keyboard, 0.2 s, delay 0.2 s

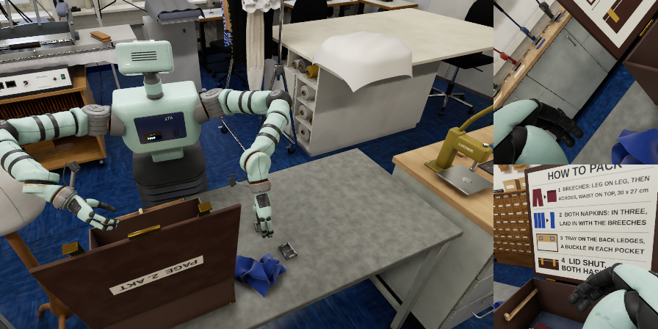R -379 636 609, 70 63 35, 44 0 -90, 41, tips 12 13 104, 18 66 106, 3 67 105. L 36 736 648, 2 100 1, -30 -1 95, 44, tips 12 -11 104, 18 -68 106, 3 -68 105. Base. Camera 935, -1 61 80, 100 2 0

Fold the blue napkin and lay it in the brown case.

R> w2 l1 L> d4 f2 q1 x1
